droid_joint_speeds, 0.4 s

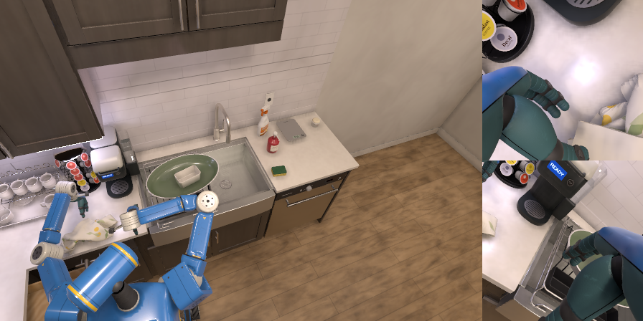R joints 102 52 -65 128 79 -97 97, 442 -13 1193, 0 0 -100, 100 0 0, 96, tips 15 -12 123, 21 106 124, 4 106 125. L joints 64 42 -36 55 61 -97 19, 668 290 1010, -53 -2 -85, -85 -4 53, 51, tips 15 -14 125, 21 -80 126, 4 -80 125. Torso joints 655. Base. Camera -307 -251 2475, 61 -21 -77, -26 -96 7

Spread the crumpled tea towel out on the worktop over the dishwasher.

[0.00, 0.00, 0.00, 0.00, 0.00, 0.00, 0.00, 0.00, 0.000, 0.000, 0.000, 0.000, 0.000, 0.000, 0.000, 0.000, 0.000, -0.19, 0.00, 0.00, 0.14, -0.04, 0.11, 0.07, 0.46, 0.000, 0.000, 0.000, 0.000, 0.000, 0.000, 0.000, 0.000, 0.000, 0.000, 0.000, 0.000, 0.000]
